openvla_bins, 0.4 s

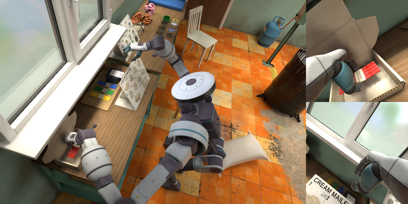R -176 -327 1452, -54 50 68, -84 -41 -36, 31, tips 22 32 153, 30 84 155, 6 84 155. L -507 282 1298, -12 62 77, 95 29 -8, 43, tips 21 -25 153, 30 -88 155, 6 -88 155. Base. Camera 1328, 13 -63 -77

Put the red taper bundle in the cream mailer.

128 128 128 128 128 128 66 128 128 128 128 128 128 128 128 128 122 153 159 128 128 128 59 128 128 128 128 128 128 128 128 128 128 128 128
